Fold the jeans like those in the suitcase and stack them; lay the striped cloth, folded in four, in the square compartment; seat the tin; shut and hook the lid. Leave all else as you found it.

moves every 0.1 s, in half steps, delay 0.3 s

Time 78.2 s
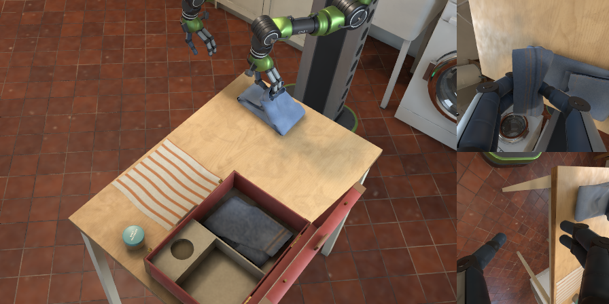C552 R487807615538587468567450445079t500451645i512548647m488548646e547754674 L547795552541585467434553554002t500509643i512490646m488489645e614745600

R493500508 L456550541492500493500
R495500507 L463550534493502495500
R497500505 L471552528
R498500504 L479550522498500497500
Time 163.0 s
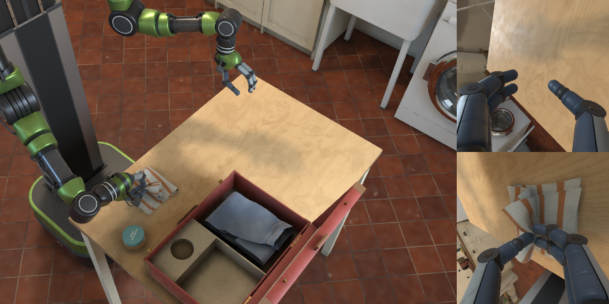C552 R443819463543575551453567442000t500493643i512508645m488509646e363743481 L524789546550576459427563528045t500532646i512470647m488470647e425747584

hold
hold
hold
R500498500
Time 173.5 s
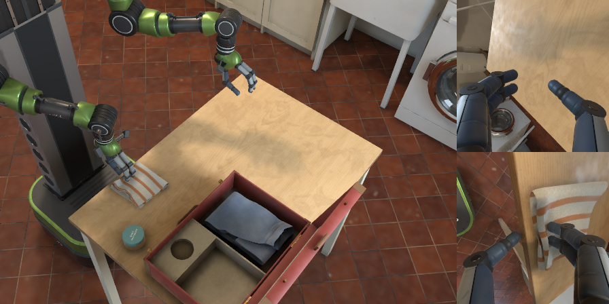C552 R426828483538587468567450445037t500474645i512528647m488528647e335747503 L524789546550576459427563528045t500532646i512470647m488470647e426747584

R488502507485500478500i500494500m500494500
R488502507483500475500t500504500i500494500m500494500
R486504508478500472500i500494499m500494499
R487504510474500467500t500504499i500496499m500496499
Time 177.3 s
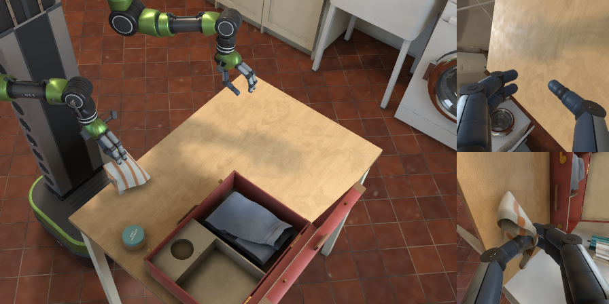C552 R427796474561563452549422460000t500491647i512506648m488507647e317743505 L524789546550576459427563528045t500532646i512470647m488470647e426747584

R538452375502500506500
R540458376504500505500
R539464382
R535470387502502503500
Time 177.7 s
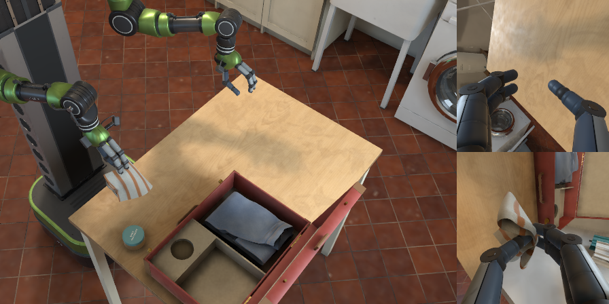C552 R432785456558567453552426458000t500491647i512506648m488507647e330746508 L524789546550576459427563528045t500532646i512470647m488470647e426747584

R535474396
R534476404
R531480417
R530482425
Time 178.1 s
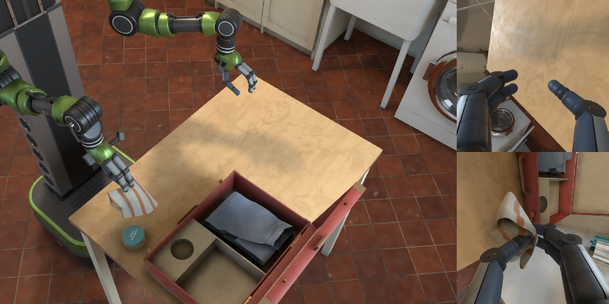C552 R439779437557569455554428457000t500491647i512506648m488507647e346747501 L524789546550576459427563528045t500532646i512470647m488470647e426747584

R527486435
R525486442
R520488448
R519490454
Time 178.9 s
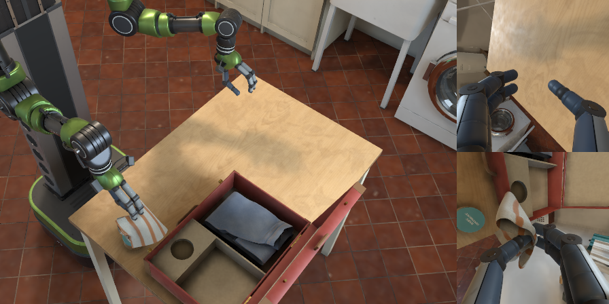C552 R448774413556570455554428456000t500491647i512506648m488507647e363744486 L524789546550576459427563528045t500532646i512470647m488470647e425747584

hold
hold
hold
R500498503
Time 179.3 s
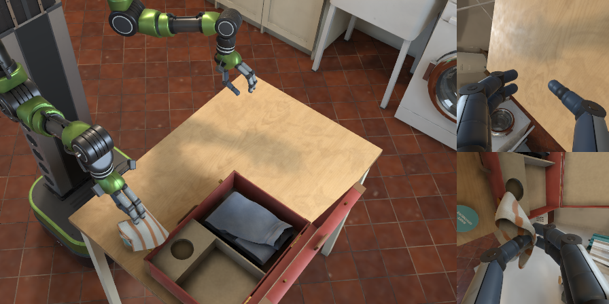C552 R449774411556570455554428456000t500491647i512506648m488507647e365744484 L524789546550576459427563528045t500532646i512470647m488470647e425747584

hold
hold
R497498502
hold
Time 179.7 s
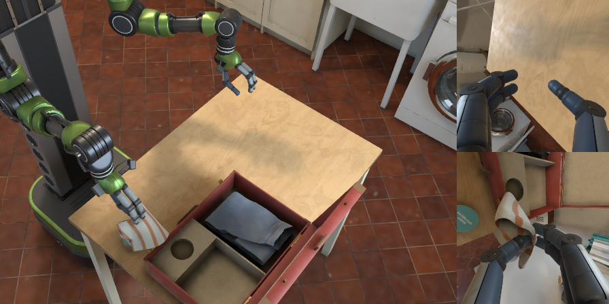C552 R450774411556570455554428456000t500491647i512506648m488507647e365744484 L524789546550576459427563528045t500532646i512470647m488470647e425747584

hold
hold
B502501500
B509503500
B519505500
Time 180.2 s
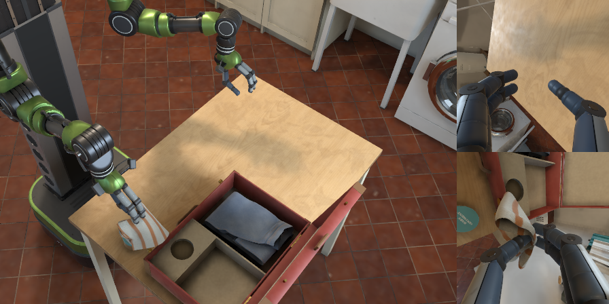C552 R450774411556570455554428456000t500491647i512506648m488507647e365744484 L524789546550576459427563528045t500532646i512470647m488470647e425747584

B530508500
B539511501
B547514501
B551515501
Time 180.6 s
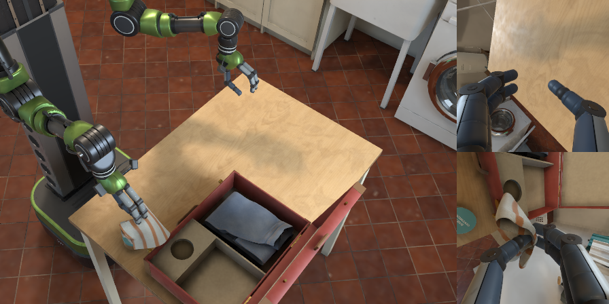C552 R452773410556569455554428456000t500491647i512506648m488507647e368744482 L527788545550576459428563528045t500532646i512470647m488470647e429747583

B553515500
B552515501
B550515501
B544513501
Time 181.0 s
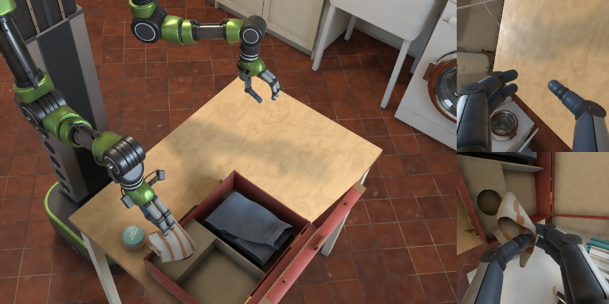C552 R472774402556570455554428456000t500491647i512506648m488507647e387744475 L546789537550576459427563528045t500532646i512470647m488470647e448747575

B537510500
B528508500
B519506500
hold
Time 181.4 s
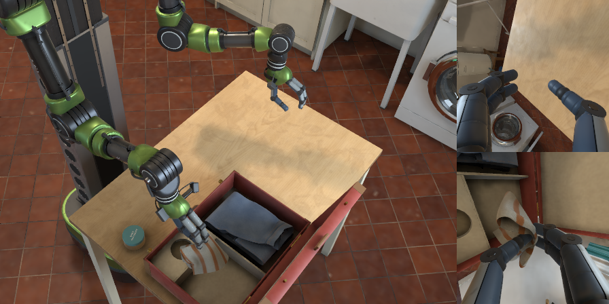C552 R493774394556570455554428456000t500491647i512506648m488507647e407744466 L567789528550576459427563527045t500532646i512470647m488470647e468747567

hold
hold
hold
hold
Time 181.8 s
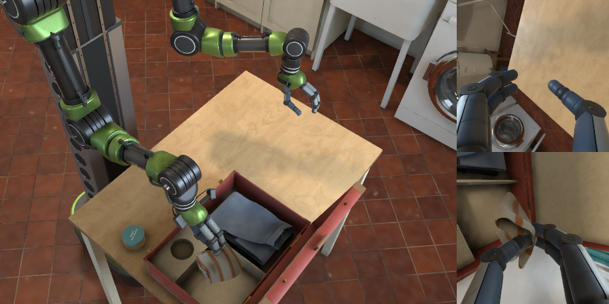C552 R502774390556570455554428456000t500491647i512506648m488507647e415744463 L575789525550576459427563527045t500532646i512470647m488470647e476747563

hold
hold
hold
hold
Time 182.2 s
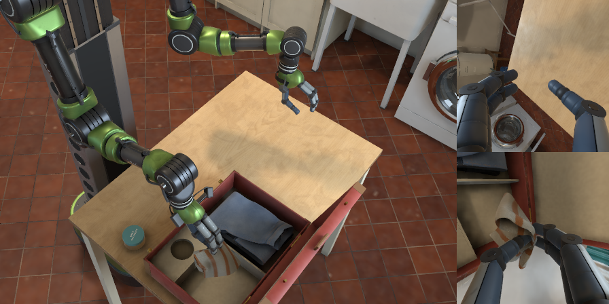C552 R500774390556569455554428456000t500491647i512506648m488507647e415744463 L574789525550576459427563527045t500532646i512470647m488470647e476747563

hold
hold
hold
hold
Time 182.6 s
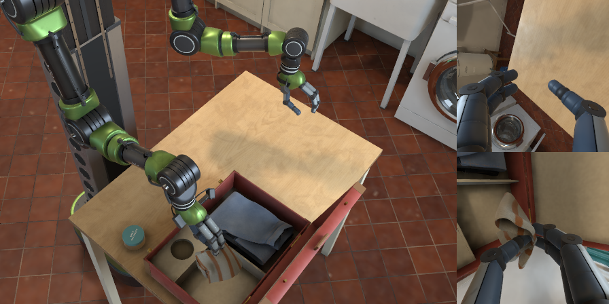C552 R501774390556570455554428456000t500491647i512506648m488507647e416744463 L575789525550576459427563527045t500532646i512470647m488470647e476747563

hold
hold
hold
hold
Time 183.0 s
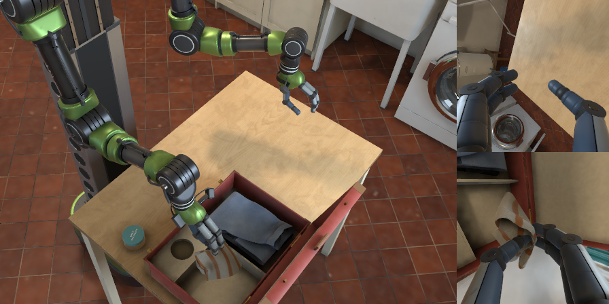C552 R501774390556570455554428456000t500491647i512506648m488507647e416744463 L575789525550576459427563527045t500532646i512470647m488470647e476747563

hold
hold
hold
hold
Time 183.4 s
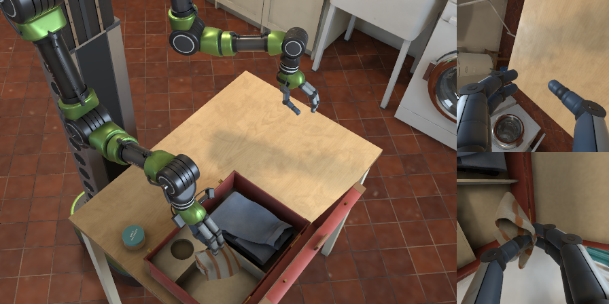C552 R501774390556569455554428456000t500491647i512506648m488507647e416744463 L574789525550576459427563527045t500532646i512470647m488470647e476747563

hold
hold
R507500492504500505500
R518504483507500509500
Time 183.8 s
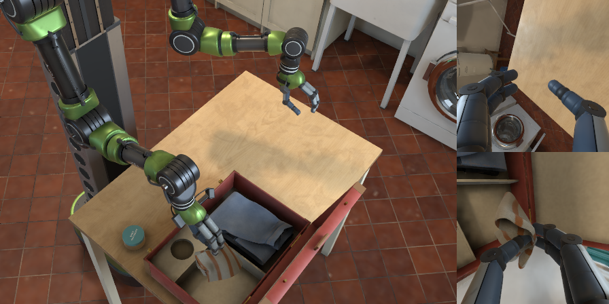C552 R501774390556570455554428456000t500491647i512506648m488507647e416744463 L575789525550576459427563527045t500532646i512470647m488470647e476747563

R532508469514502517500
R541510462519502523500
R548512457522502528500
R549514456525500531500
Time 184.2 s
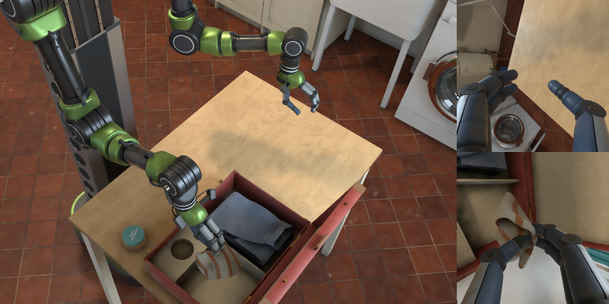C552 R502774389555571456555430455000t500491647i512506648m488507647e418743461 L574789525550576459427563527045t500532646i512470647m488470647e476747563

R544512459525500531500
R537510466524500530500
R526508474520500525500
R518506481516500520500
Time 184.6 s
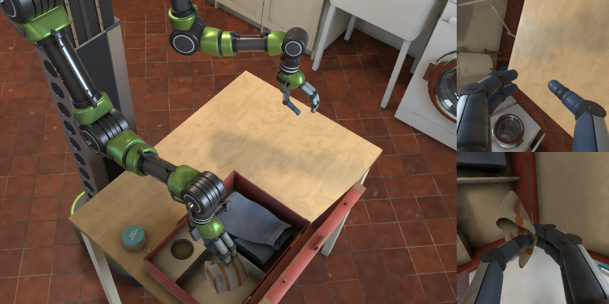C552 R509777383543583464564444448000t500491647i512506648m488507647e431735449 L575789525550576459427563527045t500532646i512470647m488470647e476747563

hold
hold
hold
hold
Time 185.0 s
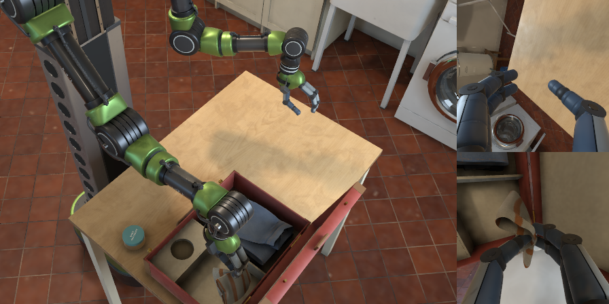C552 R514779378530592475571461442000t500491647i512506648m488507647e444723438 L575789525550576459427563527045t500532646i512470647m488470647e476747563

hold
hold
R498506501e505502496 L498506501e503508500
R498520501e505518496 L498522501e503522500
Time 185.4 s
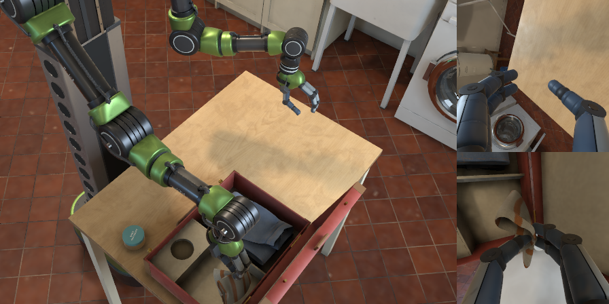C552 R515780377528593477572464441000t500491647i512506648m488507647e446720436 L574789525550576459427563527045t500532646i512470647m488470647e476747563

R498540501e505534496 L498540501e502538499
R498552501e503544498 L498552501e502550499
R498554501e503550498 L498554501e502554499
R498544501e503548498 L498544501e504550499
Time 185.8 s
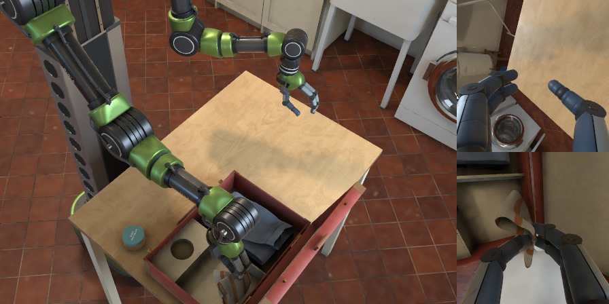C552 R515782377528593477572464441000t500491647i512506648m488507647e446721436 L574791525550576459427563527045t500532646i512470647m488470647e476748563

Re503532498 L498528501e504534499
hold
L497502500
hold
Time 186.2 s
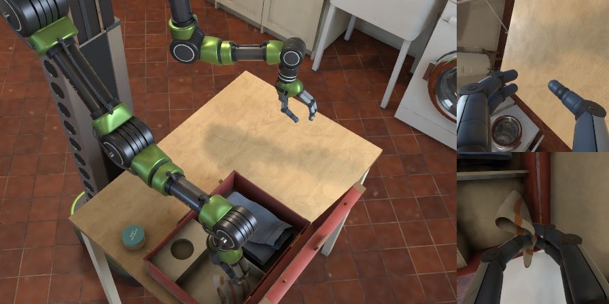C552 R515790377528593477572464441000t500491647i512506648m488507647e446729436 L575799525550576459427563527045t500532646i512470647m488470647e476756563

hold
hold
hold
hold
hold
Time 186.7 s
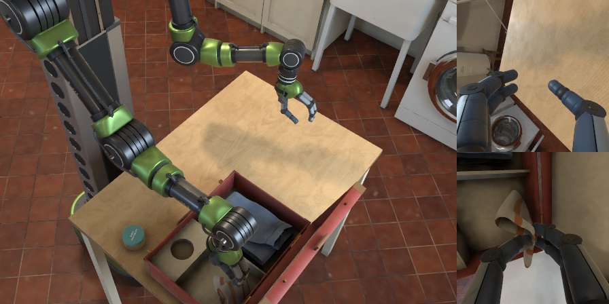C552 R515791377528593477572464441000t500491647i512506648m488507647e446731436 L574800525550576459427563527045t500532646i512470647m488470647e476758563

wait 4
R498508501
R498516501
R498526501
R498530501
R497538502500500497500
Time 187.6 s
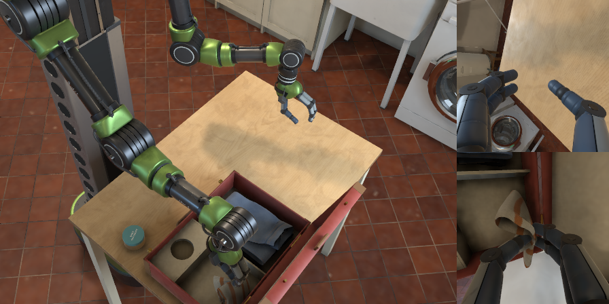C552 R515791377528593477572464441000t500491647i512506648m488507647e446731436 L574800525550576459427563527045t500532646i512470647m488470647e476758563

R492542506498500494500
R480546513493500491500
R472546522490500487500
R462546530490500487500
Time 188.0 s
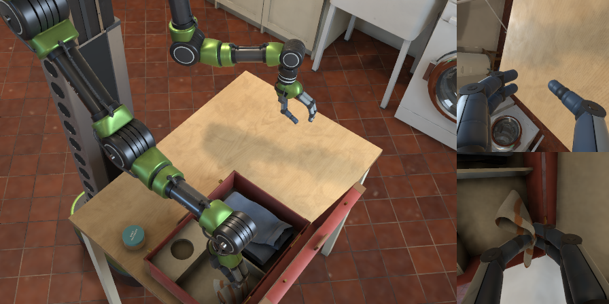C552 R515796377528593477572463441000t500491647i512506648m488507647e446731436 L574800525550576459427563527045t500532646i512470647m488470647e476758563

R456546535490500487500
R455548536
R455550536
R459548532502500503500
